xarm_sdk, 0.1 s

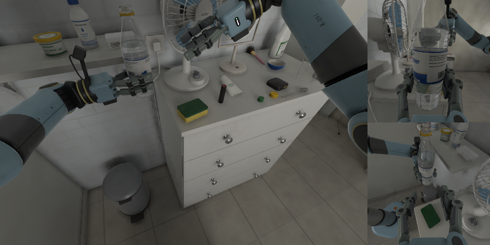R 518 -186 1180, 29 77 -57, 95 -32 5, 56. L 554 -80 1111, 2 -100 7, -100 -2 1, 55. Head -21 46. Camera 146 -30 1334, 64 -25 -72, -37 -93 0
right.set_servo_cartesian([518.0, -185.9, 1180.1, 175.1, -55.4, 75.2])
right.set_gripper_position(461)
left.set_servo_cartesian([554.2, -80.2, 1111.2, 4.4, -85.7, 86.9])
left.set_gripper_position(449)
head.move(-21.5, 46.1)

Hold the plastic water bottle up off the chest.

right.set_servo_cartesian([512.5, -241.4, 1162.4, 173.3, -48.7, 81.2])
left.set_servo_cartesian([554.0, -80.3, 1111.9, 2.7, -85.7, 88.6])
left.set_gripper_position(375)
